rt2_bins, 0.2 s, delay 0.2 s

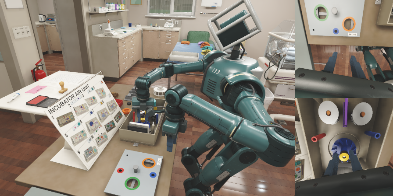R 469 101 71, 0 1 -100, -99 -11 0, 30. L 327 391 155, 0 -1 -100, -33 -94 1, 37. Base. Camera 377 952 630, 7 -89 -45, -100 -9 2

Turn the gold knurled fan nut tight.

0 128 128 128 128 128 213 184 128 128 128 128 128 128 169 128 128 128
